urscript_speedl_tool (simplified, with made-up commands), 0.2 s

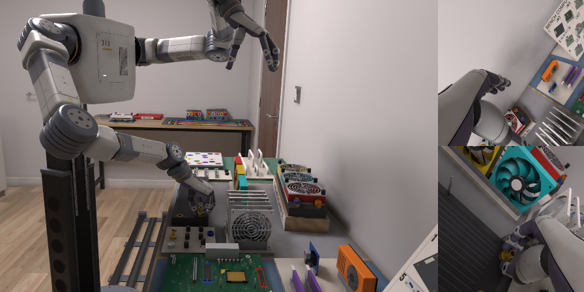R -46 452 997, 0 100 0, 98 0 20, 13, tips 15 32 124, 24 62 126, 6 59 125, -10 40 65, -21 39 59. L 82 -16 882, 0 100 0, -92 0 39, 96, tips 15 12 123, 21 -106 124, 4 -106 125, -13 -107 122, -28 -104 102. Base. Camera 1299, 1 22 97, 100 -3 0

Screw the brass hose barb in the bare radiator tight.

right: speedl(in_tool([0.005, 0.001, 0.002, 0.00, 0.00, 1.56]), a=5)
right: rq_move(255)
right: set_thumb([0.005, 0.017, -0.010])
right: set_index([-0.001, -0.008, -0.006])
right: set_middle([0.000, -0.011, -0.006])
right: set_ring([0.000, 0.000, 0.000])
right: set_little([0.005, 0.001, -0.008])
left: speedl(in_tool([0.000, 0.000, 0.000, 0.00, 0.00, 0.00]), a=5)
left: rq_move(0)
left: set_thumb([0.000, 0.000, 0.000])
left: set_index([0.000, 0.000, 0.000])
left: set_middle([0.000, 0.000, 0.000])
left: set_ring([0.000, 0.000, 0.000])
left: set_little([0.000, 0.000, 0.000])
set_base([0.000, 0.000, 0.00])
